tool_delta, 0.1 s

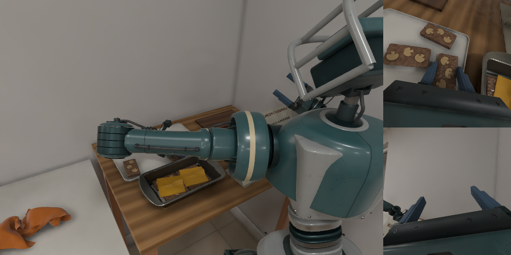R 358 356 889, -77 -45 45, 61 -28 75, 110. L -39 657 849, 56 68 47, 63 1 -78, 46. Base. Camera 678, 1 53 85, 100 -2 0

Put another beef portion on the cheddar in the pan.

R500500500 L500500500500500500493 B500500500
